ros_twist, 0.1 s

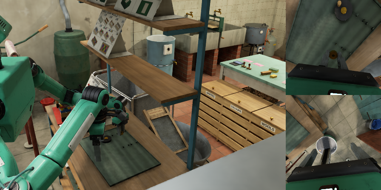R 506 -279 1345, 0 0 -100, 0 -100 0, 110. L 561 340 996, 0 -1 -100, 61 79 -1, 26. Base. Camera 621 -1097 1957, 5 90 -44, 100 -5 0

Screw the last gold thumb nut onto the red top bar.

right_twist: {linear: {x: 0.000, y: 0.000, z: 0.000}, angular: {x: 0.00, y: 0.00, z: 0.00}}
right_gripper: {position: 0.110}
left_twist: {linear: {x: -0.079, y: 0.083, z: 0.021}, angular: {x: 0.00, y: 0.00, z: 0.22}}
left_gripper: {position: 0.000}
cmd_vel: {linear: {x: 0.000, y: 0.000}, angular: {z: 0.00}}
